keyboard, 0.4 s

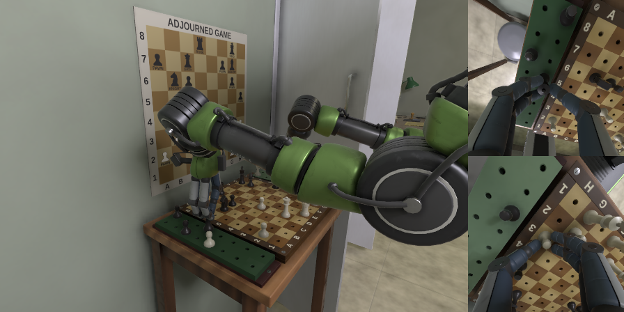R 185 307 717, 5 99 -9, 13 -10 -99, 15, tips 0 -16 145, 12 16 146, -12 15 146. L -57 278 516, 0 100 0, 39 0 92, 7, tips 0 12 145, 12 -12 146, -12 -11 146. Base. Camera 327, 0 28 96, 100 0 0

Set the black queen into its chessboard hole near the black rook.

R> a5 r38 w29 i1 q3 j1 z3 thumb 0 2 0 L> d6 r31 w31 x7 index 0 1 -1
